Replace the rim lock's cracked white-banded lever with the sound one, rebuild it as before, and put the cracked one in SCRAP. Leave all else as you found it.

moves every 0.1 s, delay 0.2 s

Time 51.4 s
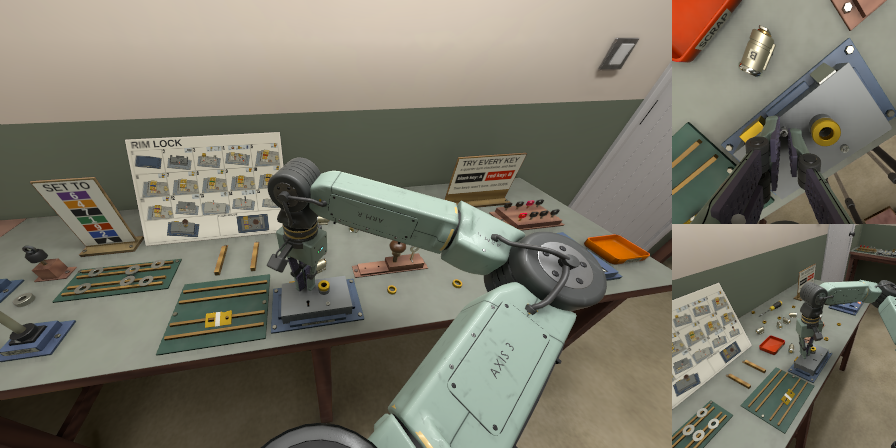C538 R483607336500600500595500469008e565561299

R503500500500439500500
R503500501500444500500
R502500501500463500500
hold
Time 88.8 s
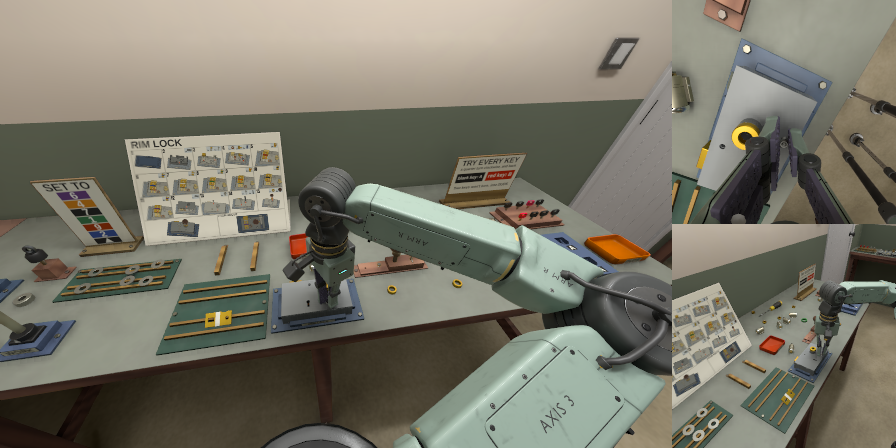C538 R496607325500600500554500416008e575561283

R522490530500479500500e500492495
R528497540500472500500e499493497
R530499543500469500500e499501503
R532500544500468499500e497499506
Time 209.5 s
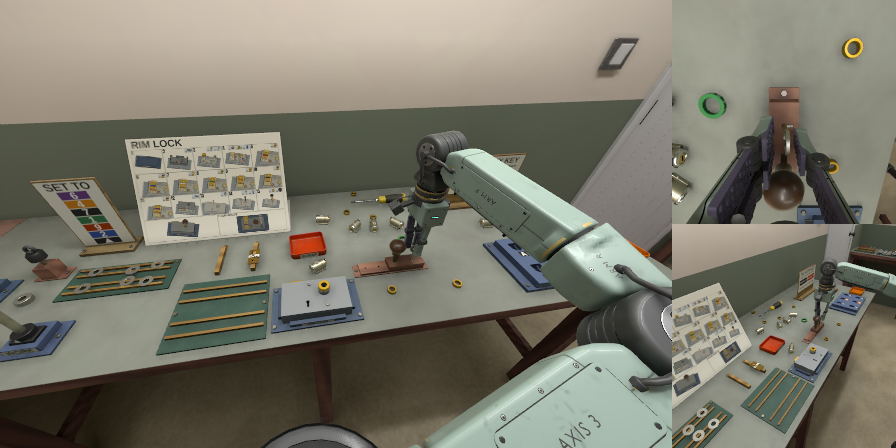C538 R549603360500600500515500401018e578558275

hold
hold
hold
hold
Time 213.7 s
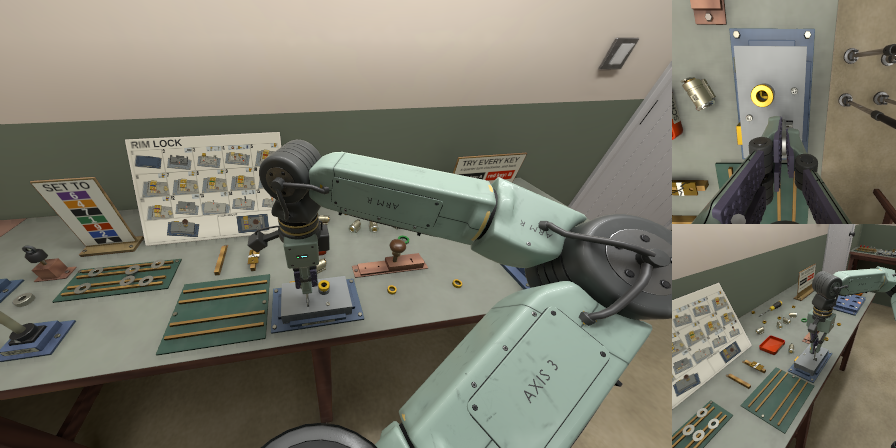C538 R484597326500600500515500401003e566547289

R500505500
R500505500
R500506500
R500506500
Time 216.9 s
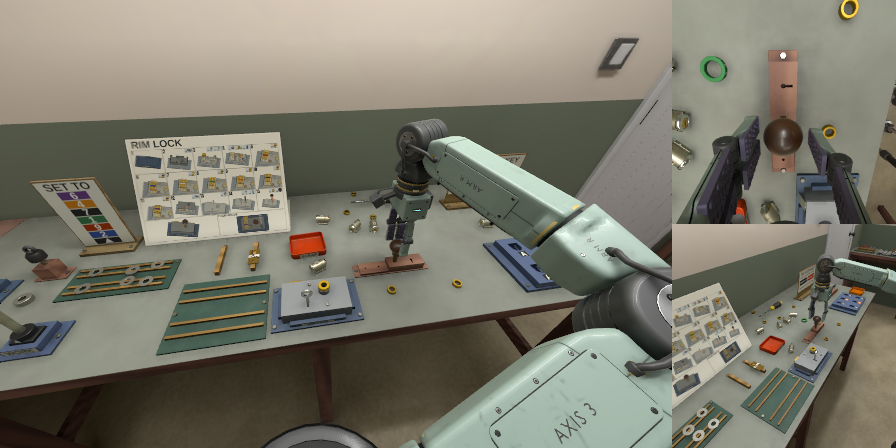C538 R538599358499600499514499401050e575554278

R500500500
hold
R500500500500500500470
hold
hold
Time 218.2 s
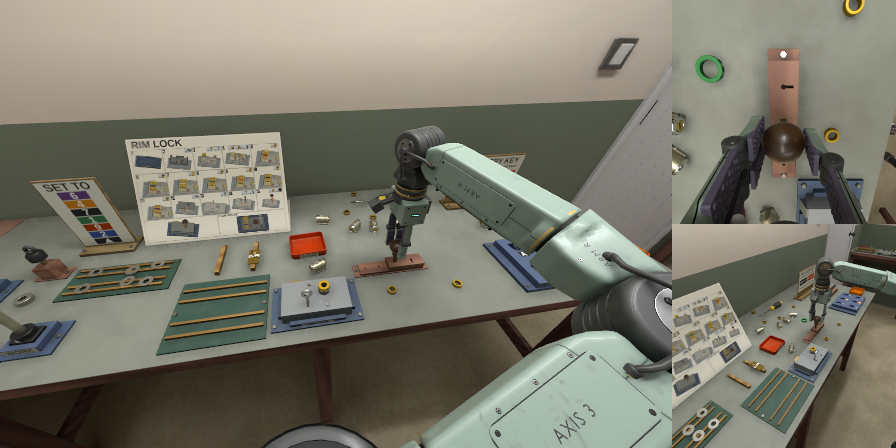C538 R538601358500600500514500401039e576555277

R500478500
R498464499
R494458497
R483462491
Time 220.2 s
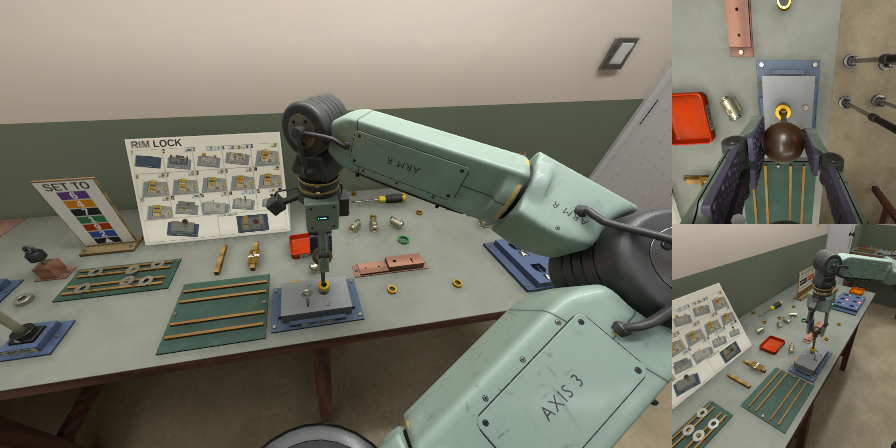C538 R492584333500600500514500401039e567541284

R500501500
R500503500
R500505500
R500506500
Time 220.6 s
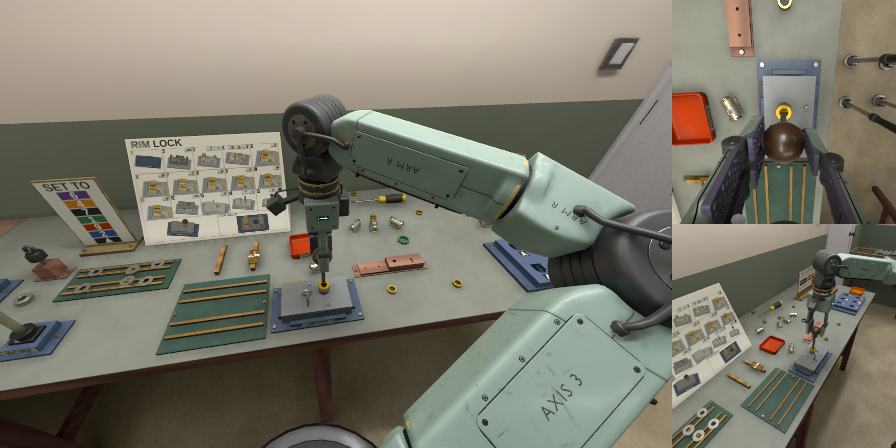C538 R492584333500600500514500401039e567541284

R500506500
R500505500
R500505500
R500505499
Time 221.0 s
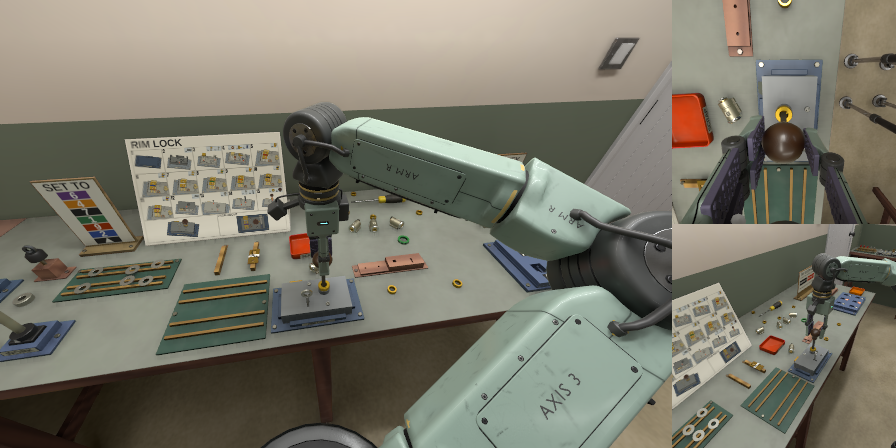C538 R492587333500600500514500401039e567542285

R500506499
R500506500
R500505501
R500505500
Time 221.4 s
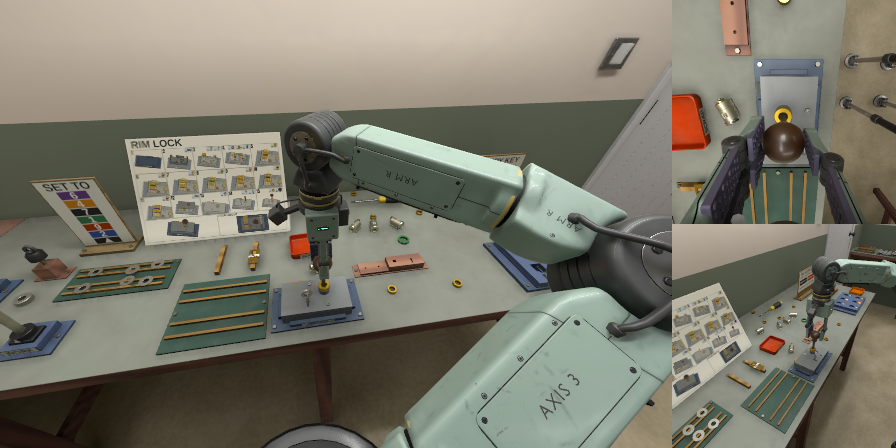C538 R492589333500600500514500401039e567543285

R500505500
R500506500
R500506500
R500505500
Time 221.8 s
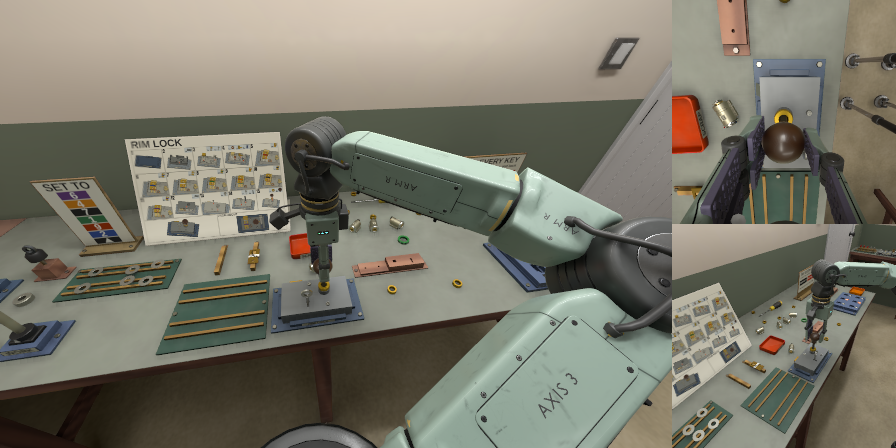C538 R492591333500600500514500401039e568544285

R500505500
R500505500
R500505500
R500505500
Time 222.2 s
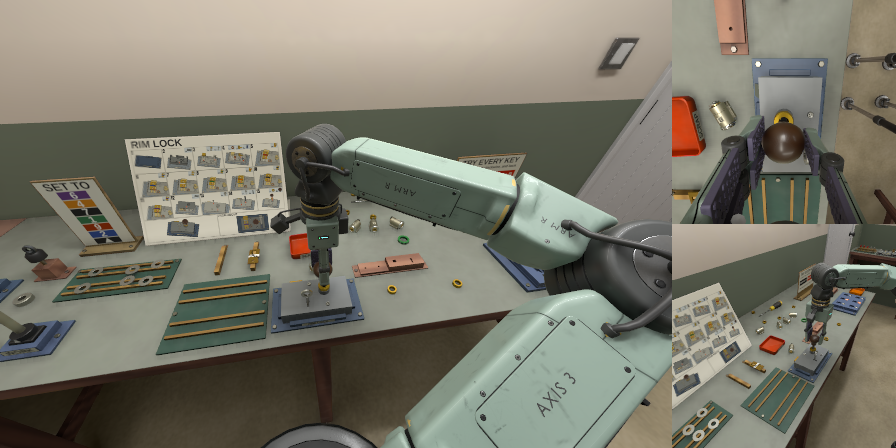C538 R492594333500600500514500401039e568545285

R500505500
R500506500
R500507500
R500508500
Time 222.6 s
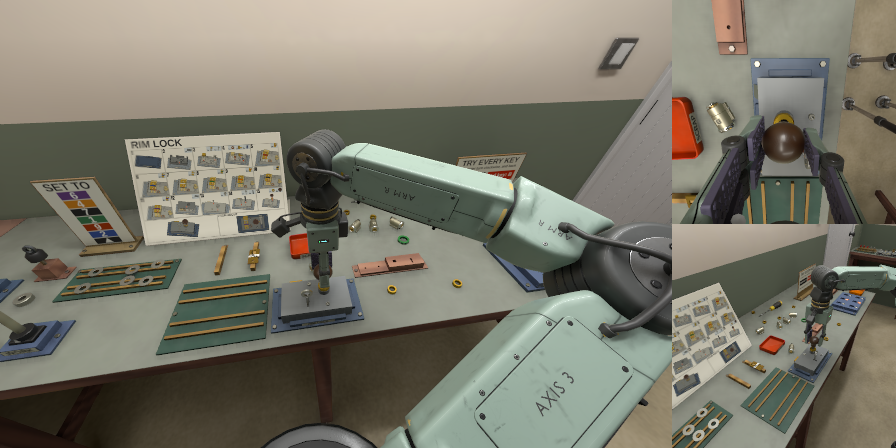C538 R492596333500600500514500401039e568546285

R500508500
R500509500
R500509500
R500509499
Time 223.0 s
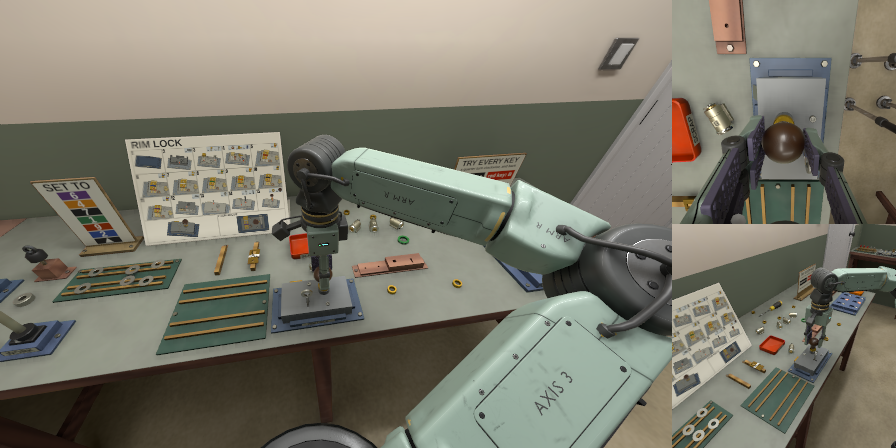C538 R492598333500600500514500401039e569547286

R500508499
hold
R501505500
hold
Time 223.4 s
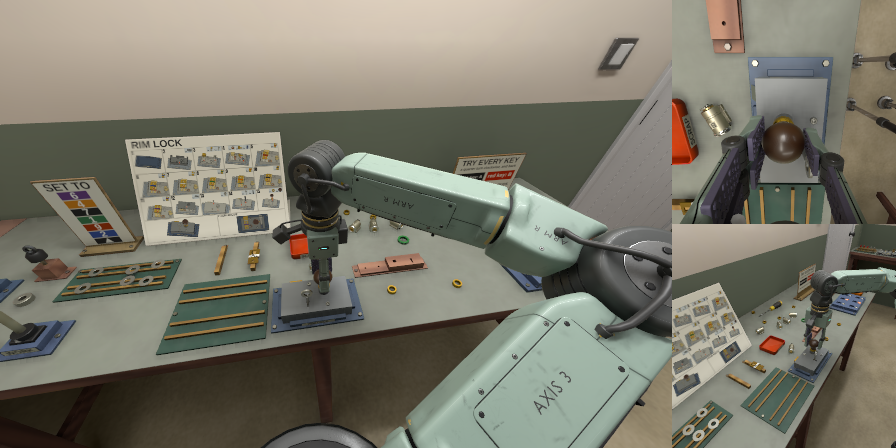C538 R492599333500600500514500401039e569547286

hold
R500503500
R500501500500500500513
R501500500
hold
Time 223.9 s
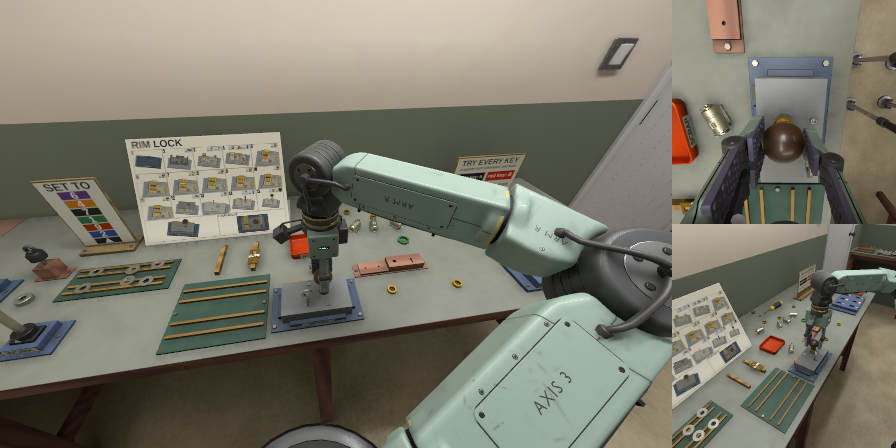C538 R492599333500600500514500401039e569548286

hold
hold
R499491500
R499479500500500499496
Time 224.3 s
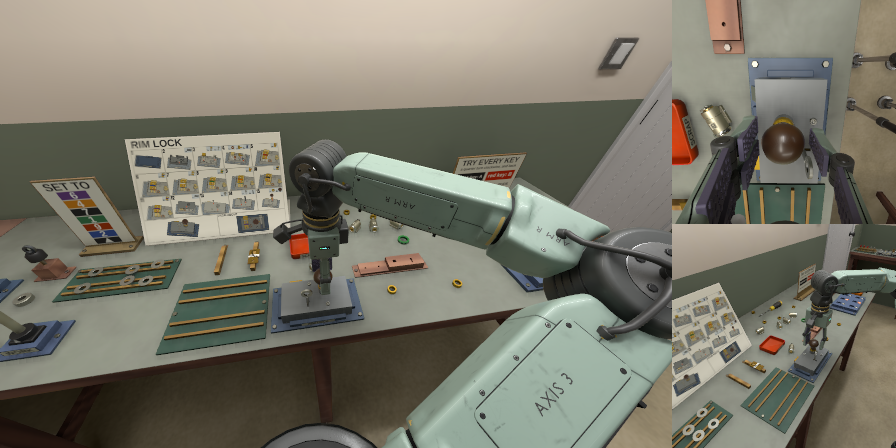C538 R493599333499600500514500401052e569548285

R488476508500490499500
R472483519500476500491
R459493528500466500500
R455500530500462500497
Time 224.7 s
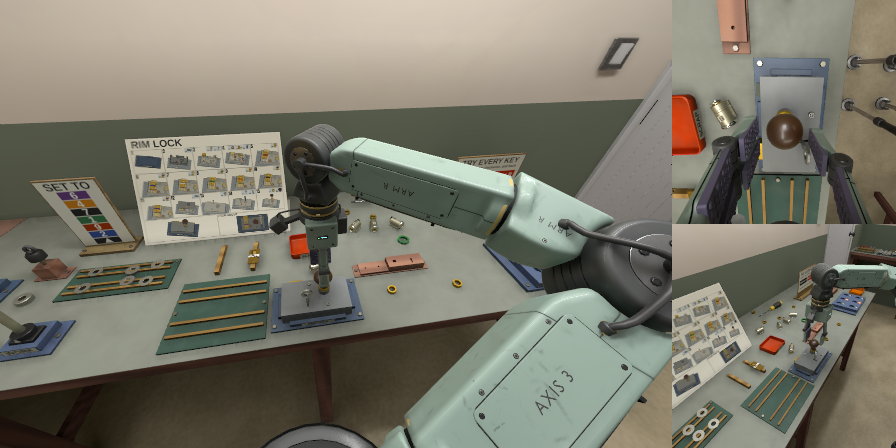C538 R491593334500600501519500402048e567545287

R454507531500460500500
R453513531500458500500
R454519531501458500500
R457523529501459501500
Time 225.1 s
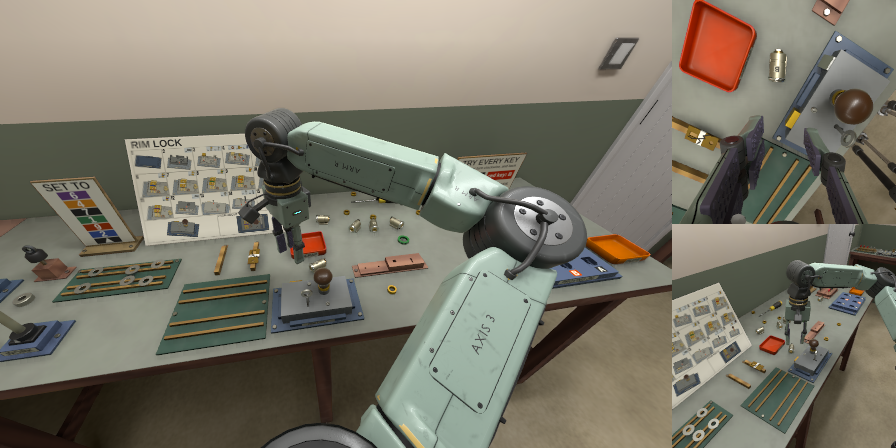C538 R473591346500600500566500425041e552548307

R459526528501460501500
R459528528501460500500
R465525524501466500500
R474519518501475501500
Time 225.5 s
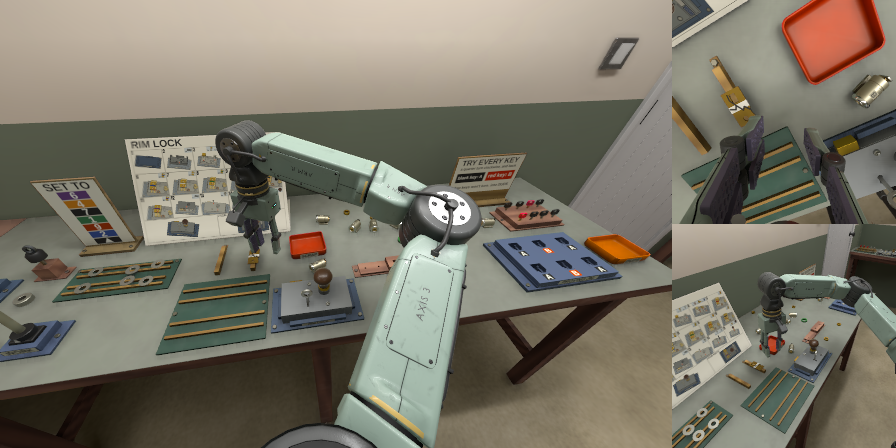C538 R452602360500600499599500483041e530559325

R485511511501485501500
R494505505501494501500
hold
hold
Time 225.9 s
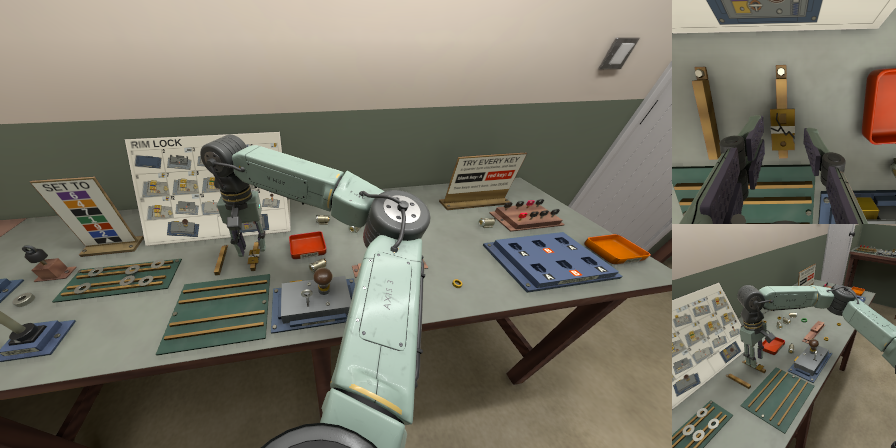C538 R443608367500600499599500514041e523563328

R501507500501500500495
R500514501
R500515501
R500511500
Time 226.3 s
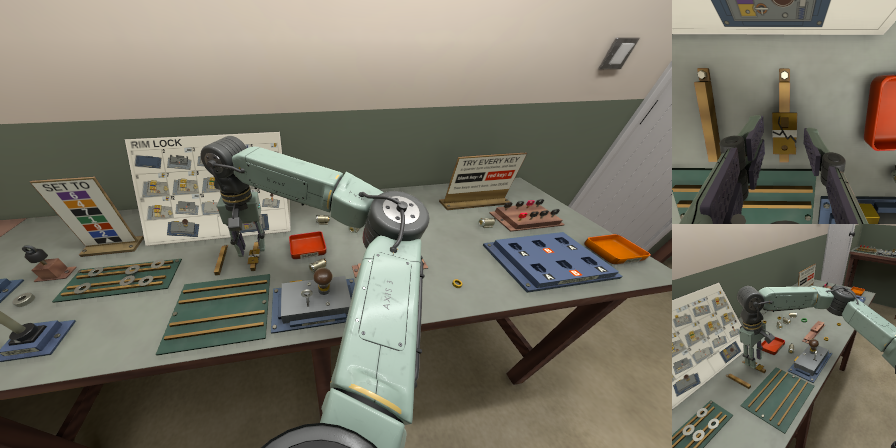C538 R443610367500600500599500515041e524563328

hold
R500502500
hold
hold
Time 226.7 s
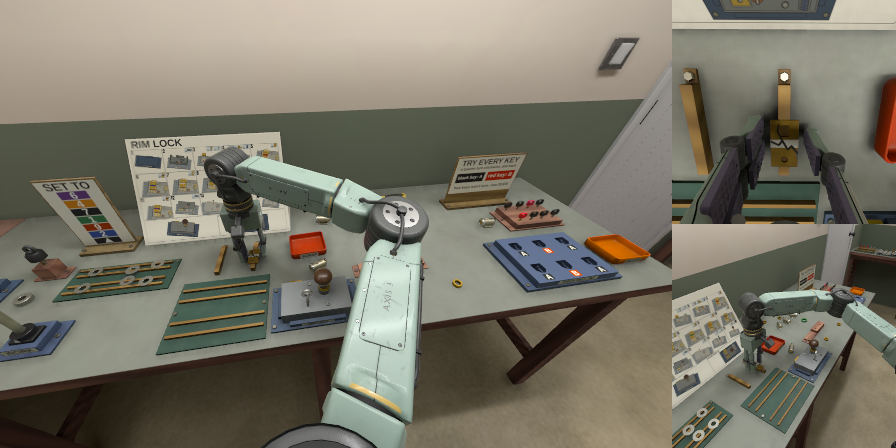C538 R443614367500600500599500515041e524566329

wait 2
R501500500500500500479
hold
R500500500
hold
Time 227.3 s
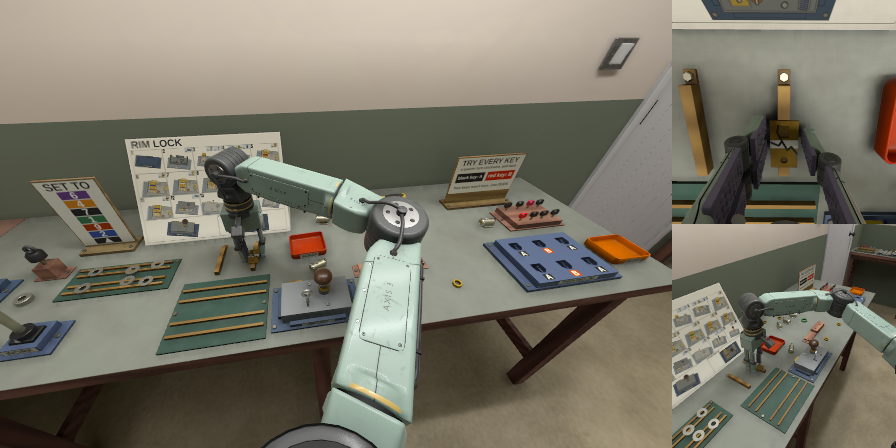C538 R443614367500600500599500515031e524566329

hold
hold
hold
hold
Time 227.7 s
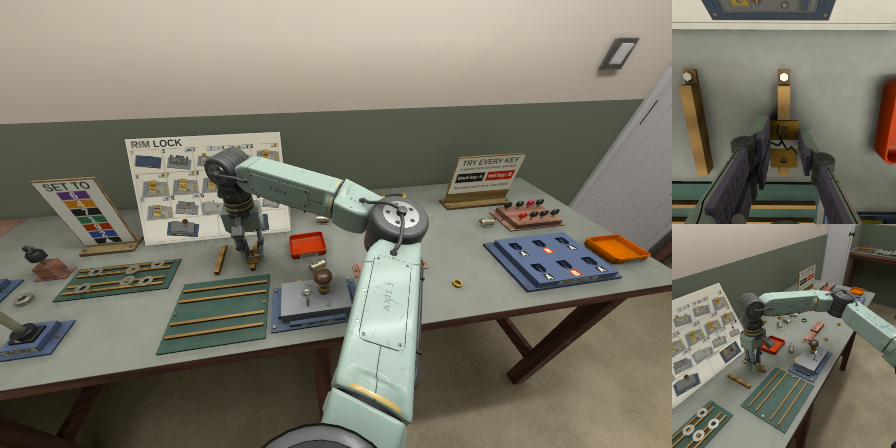C538 R443614367500600500599500515027e524566329

hold
hold
R500488500
R502475500
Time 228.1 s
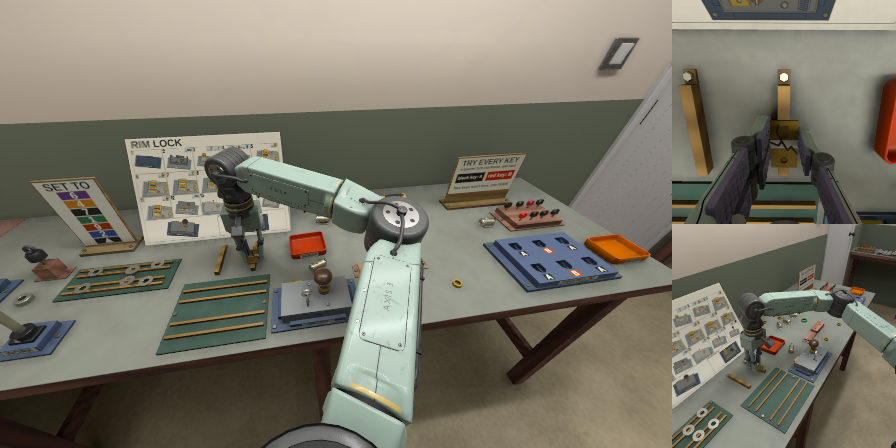C538 R443614367500600500599500515027e524566329

R509465503
R519462507
R534473511499498500500e518485490
R546489515e528484484
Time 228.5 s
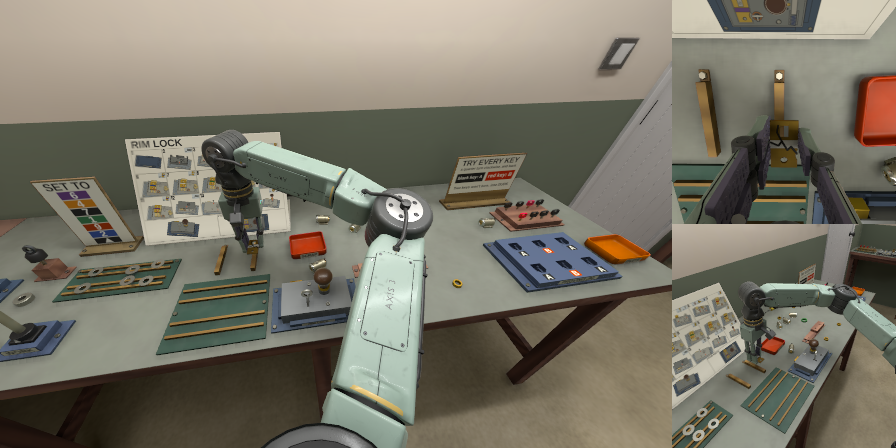C538 R447602368500600500599500515027e525559327

R552499517500498500500e531488483
R552501517500497499500
R549507516500497499500
R542514514500498500500
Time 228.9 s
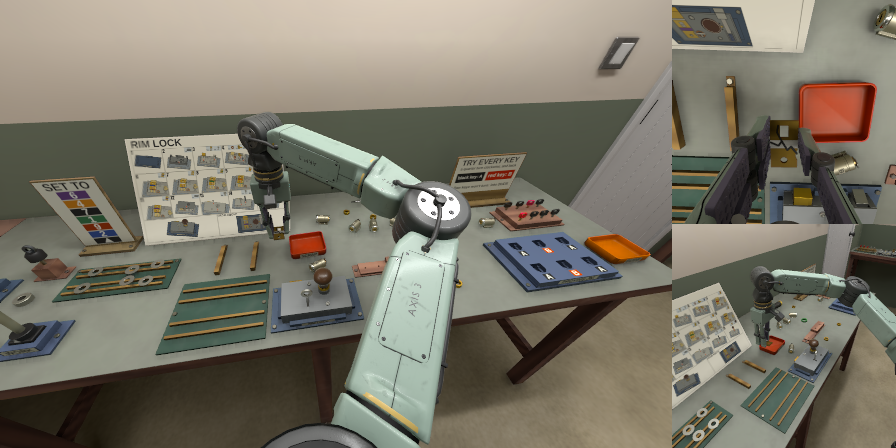C538 R467599375500600500598500519027e537555320

R525520508500499500500
R509521503
R501515500
R500506500
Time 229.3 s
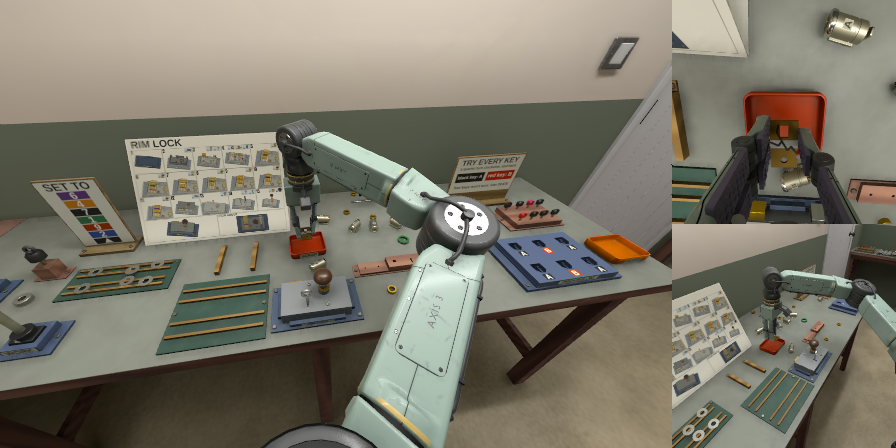C538 R479605378499600500598501521027e544559318

hold
hold
R499507500
R499514500
R500517500
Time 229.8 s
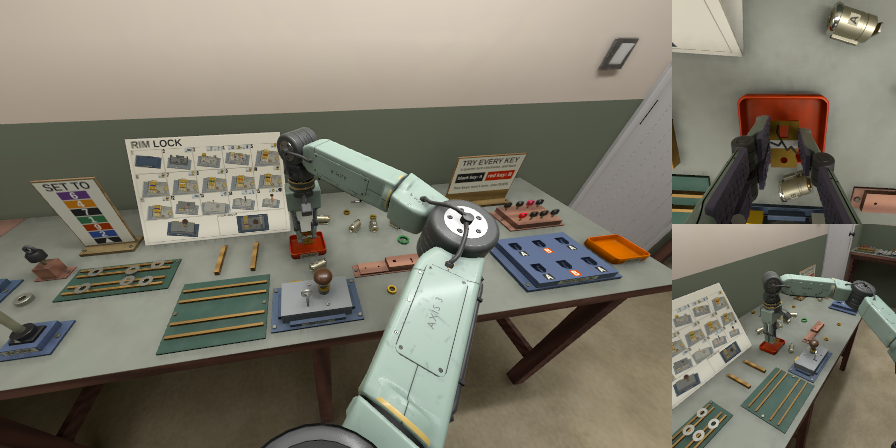C538 R479608378500600500598500521027e544561318

R500515500
R500510500
R500506500
R500503500
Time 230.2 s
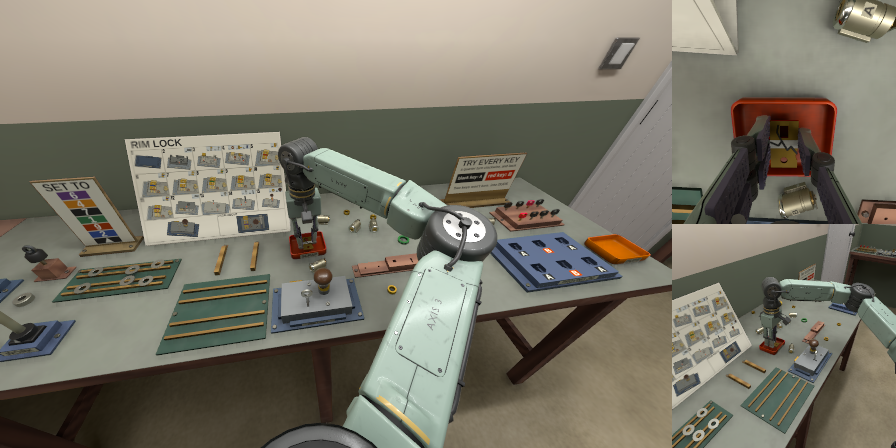C538 R479614378500600500598500521027e545564318

hold
hold
hold
R500500500500500500510
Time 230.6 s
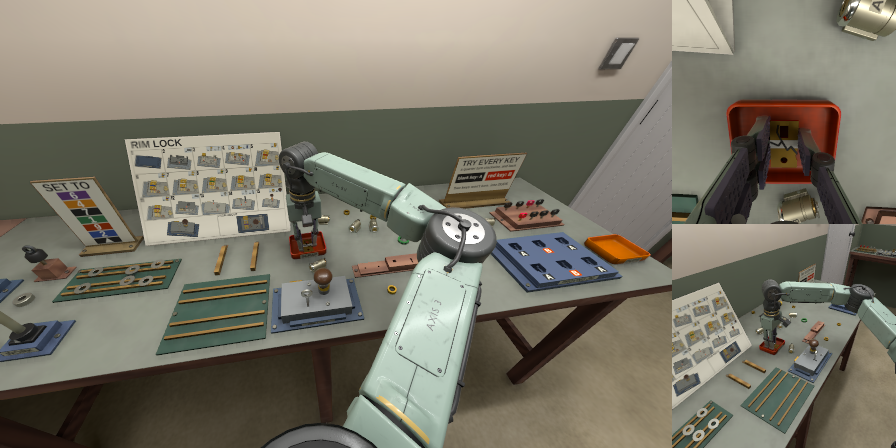C538 R479616378500600500598500521027e545565318

hold
hold
hold
hold
hold
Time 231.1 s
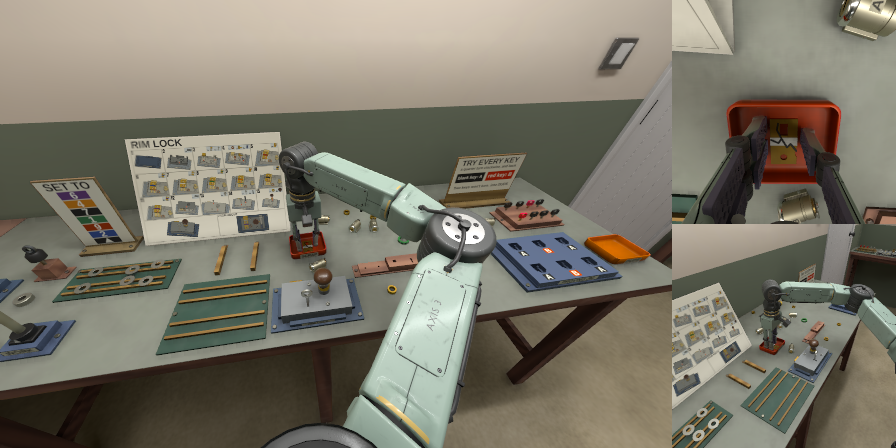C538 R479616378500600500598500521037e545565318

R500494500
R500484500
R500472496
R502464487
R504463475
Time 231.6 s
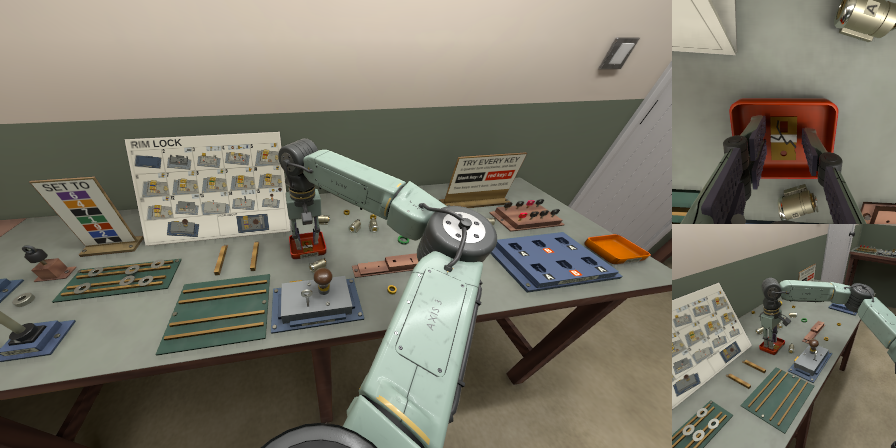C538 R479611378500600500598500521037e545561318

R505469464
R506474458
R506477456
R505480460
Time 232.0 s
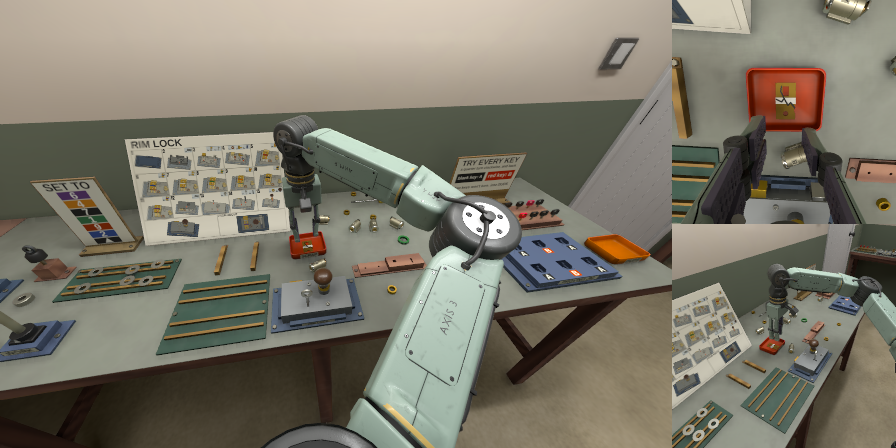C538 R480598369500600500598500521037e549556313

R504485471
R502491483
R501496492
hold
